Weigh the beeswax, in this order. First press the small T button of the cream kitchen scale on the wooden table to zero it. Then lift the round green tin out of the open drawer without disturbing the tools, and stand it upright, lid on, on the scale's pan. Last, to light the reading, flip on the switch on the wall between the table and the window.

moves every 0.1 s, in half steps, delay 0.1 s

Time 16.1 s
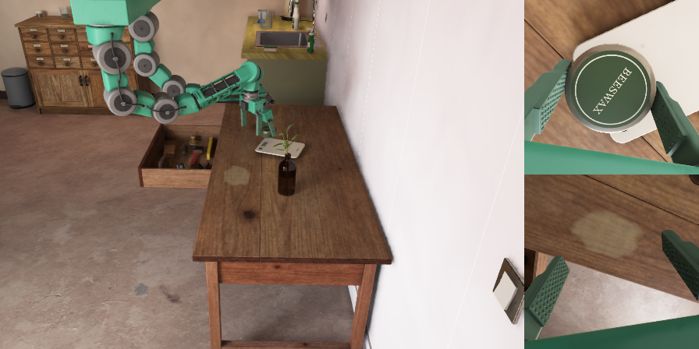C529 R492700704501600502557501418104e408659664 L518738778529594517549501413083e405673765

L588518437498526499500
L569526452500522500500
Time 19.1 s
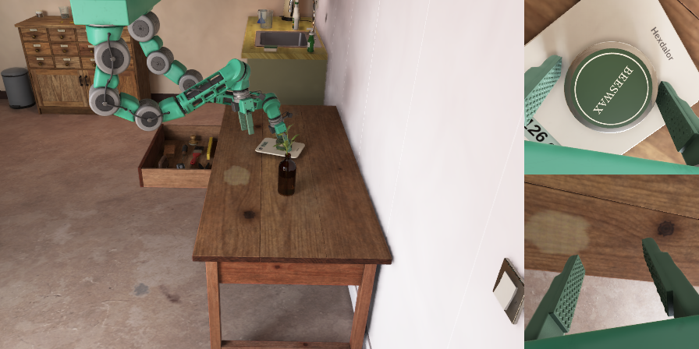C529 R488689669519597487538481410054e391663652 L533749768532594512534500406104e421666763

R489462378486520483460 L498438499
R489462378484520483460 L492412500
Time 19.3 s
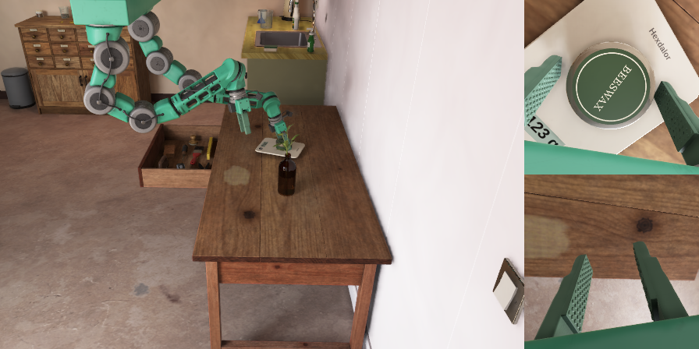C529 R487685657523596482531475408036e388664650 L533745768533594512534500406104e420667763

R487462379484520483500 L475396501
R488462381485520481500 L456394501
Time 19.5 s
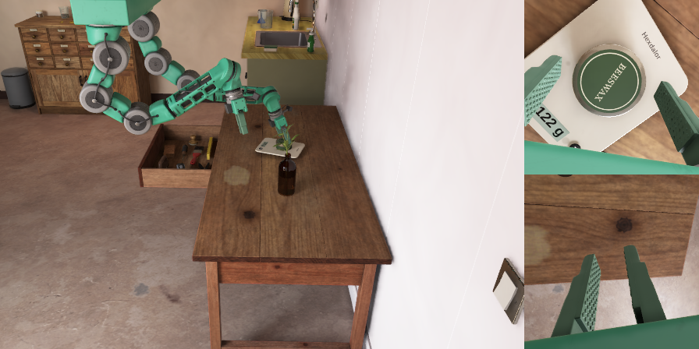C529 R486681645527593475523469408018e384665648 L532736767533594512534500406104e416667763

R486462381485520481500 L441404501
R485462378484520483500 L438418498
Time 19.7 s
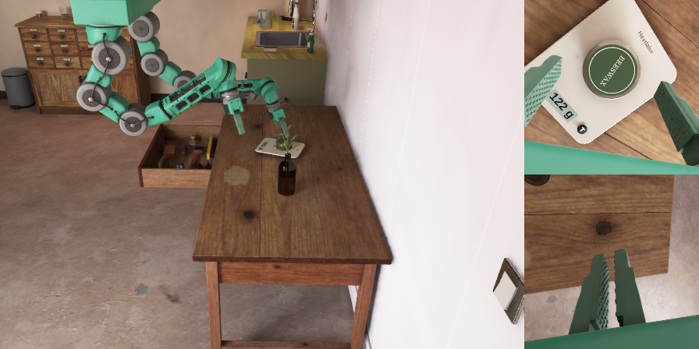C529 R485678636531591471516465408004e383665648 L529728768533594512534500406104e414668763

R488458377484520483500 L448440499
R487460379486520483500 L467460498
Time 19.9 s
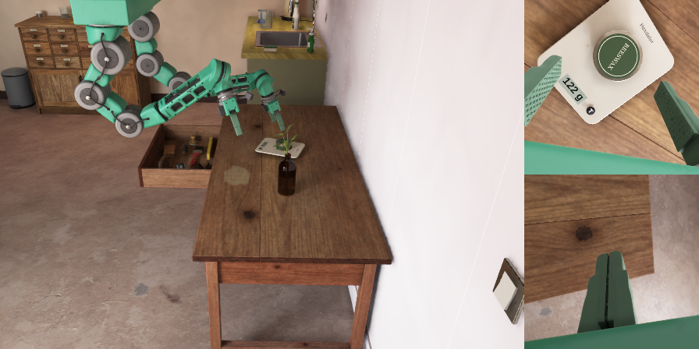C529 R483673621534586463506458409000e379667647 L521717767533594512534500406104e406670764

R488460381487520481500 L484484499
R487458379485520481500
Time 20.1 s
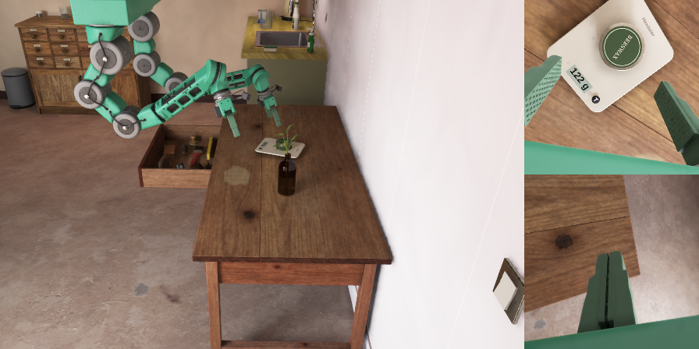C529 R482670613536583458500455410000e379667646 L519715767533594512534500406104e405670764

R485458378485520481500
R484458380485520481500
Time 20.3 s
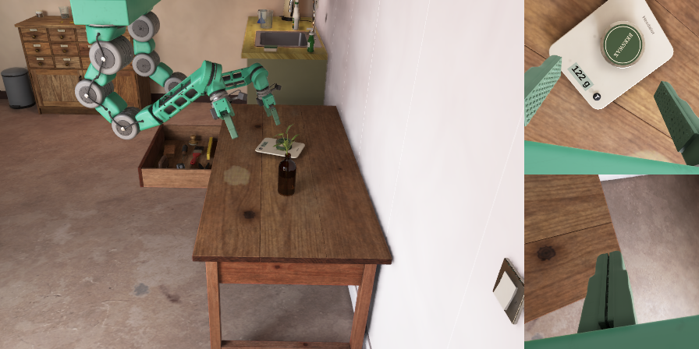C529 R481666601538579452491452413000e379668646 L518714767533594512534500406104e404670764

R484460380487520481500
R486458381484518483500
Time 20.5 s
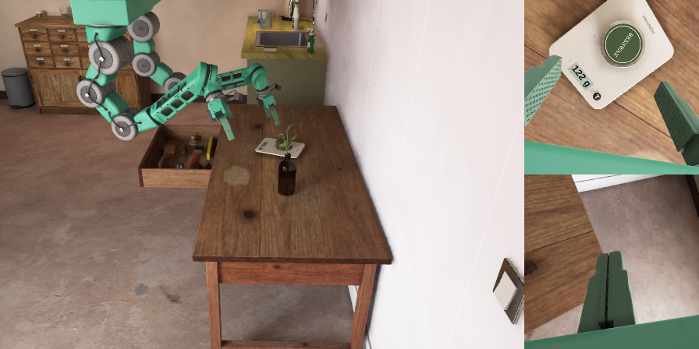C529 R479662589540574446482449416000e379669645 L518714767533594512534500406104e404670764

R484460382484518483500 L500500500
R484458382485520481500
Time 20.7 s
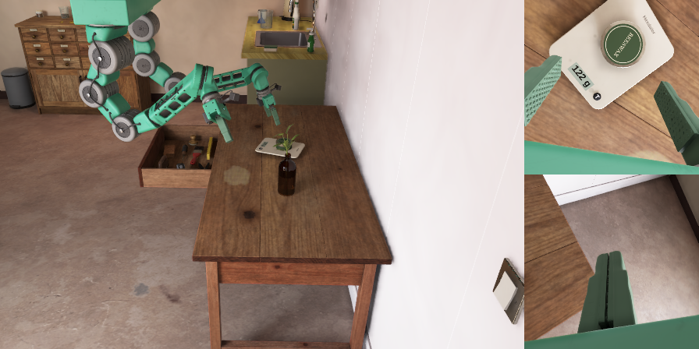C529 R477658577540569440473446420000e380669644 L518714767533594512534500406104e404670764

R483458380487520481500
R484458380487520481500
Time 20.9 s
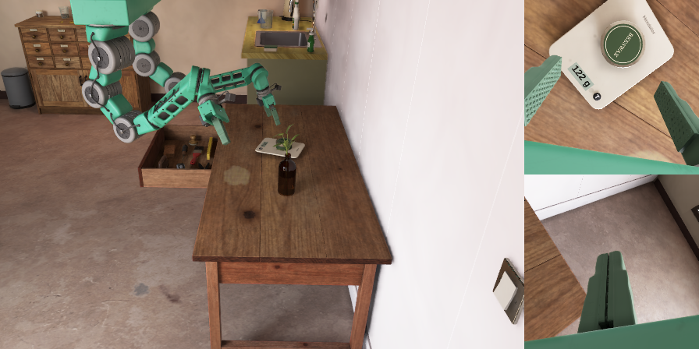C529 R475653563540562433462444426000e383670640 L518714767532594512534500406104e404670764

R484458380487520481500
R484458382485520481500
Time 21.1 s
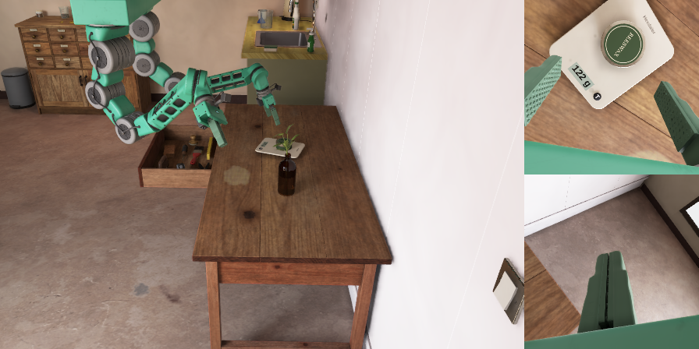C529 R474650554539558429456444430000e385670639 L518714767533594512534500406104e404670764

R484458382484520483500
R483458384484518483500
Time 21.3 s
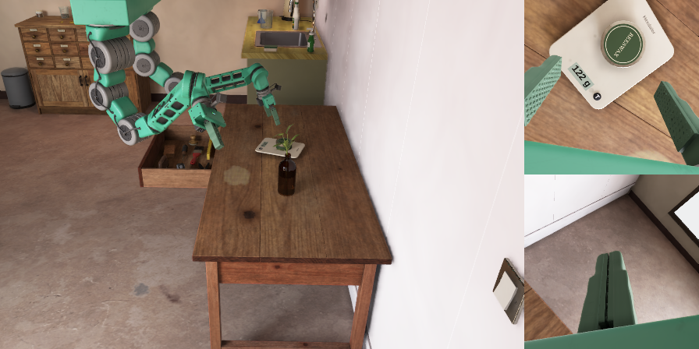C529 R472645539537551422446444437000e388669634 L518714767533594512534500406104e404670764

R482458382487518481500
R480458381487520481500
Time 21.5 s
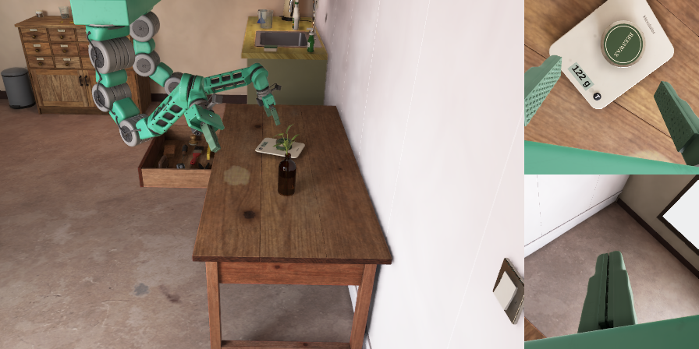C529 R470641528535545418439444443000e391668629 L518714767533594512534500406104e404670764

R482458382485520481500 L500500500
R483458384485520481500
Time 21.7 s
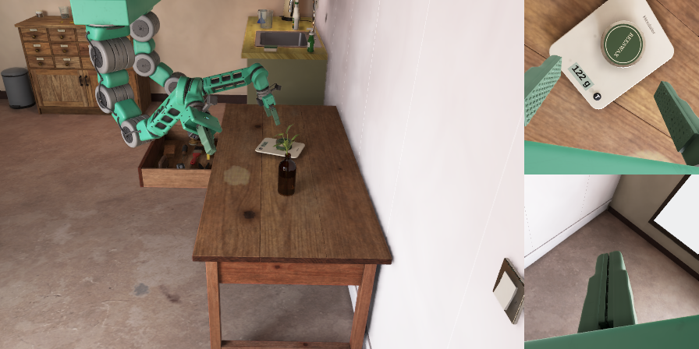C529 R468637516532539414432446450000e394666624 L518714767533594512534500406104e404670764

R483462390486518483500
R486466402488516484500
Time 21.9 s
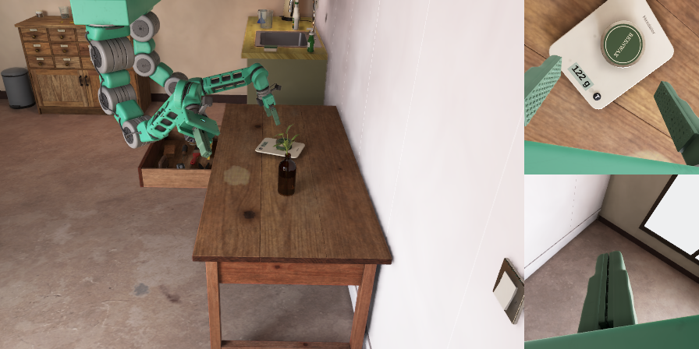C529 R466633505528533410426448457000e396664619 L518714767533594512534500406104e404670764

R491474428491512489500
R495484455494508492500
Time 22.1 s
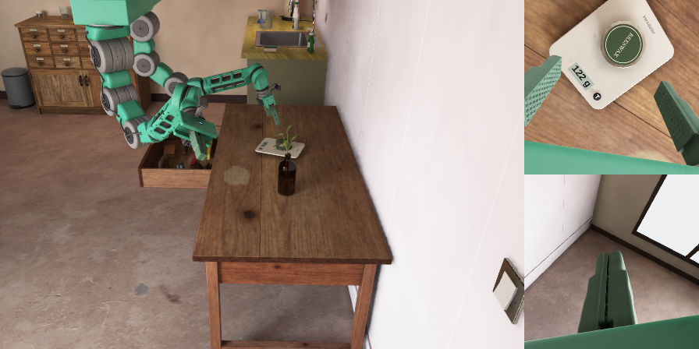C529 R464630497526529408422450462000e397663616 L518714767533594512534500406104e404670764

R498494480
hold
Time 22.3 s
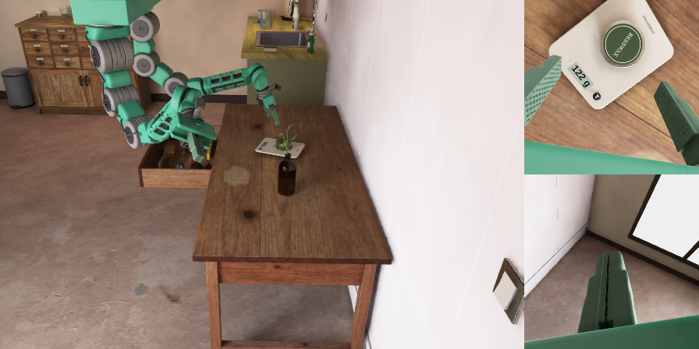C529 R463628491524526406419452466000e399662613 L518714767533594512534500406104e405670764

R502500501
hold
